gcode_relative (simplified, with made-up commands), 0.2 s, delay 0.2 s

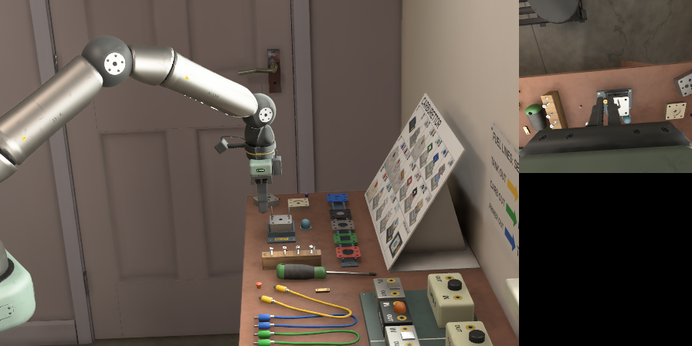R 688 -49 84, 0 0 -100, 57 82 0, 7. Base. Camera -308 -1557 845, 51 78 -35, 82 -56 -5

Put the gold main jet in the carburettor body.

G91 G1 X10.4 Y0.5 Z-3.8 A0.0 B0.0 C0.0 S6.5
